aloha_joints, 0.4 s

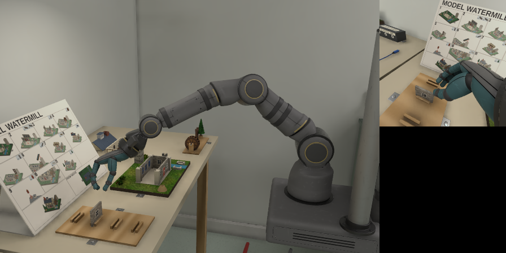R joints -5 43 24 73 -8 20 34, 631 279 99, 1 53 -85, 100 -2 0, 13, tips 12 26 105, 20 52 105, 6 52 105. Torso joints 505. Base. Camera 155 1111 566, 25 -92 -30, -97 -26 1
[-0.082, 0.757, 0.420, 1.283, -0.145, 0.346, 0.597, 0.16, 0.012, 0.026, 0.105, 0.020, 0.052, 0.105, 0.006, 0.052, 0.105, 0.505, 0.000, 0.000, 0.000]

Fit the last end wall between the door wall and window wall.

[-0.110, 0.807, 0.421, 1.235, -0.152, 0.345, 0.587, 0.16, 0.013, 0.026, 0.105, 0.020, 0.052, 0.105, 0.006, 0.052, 0.105, 0.505, 0.000, 0.000, 0.000]
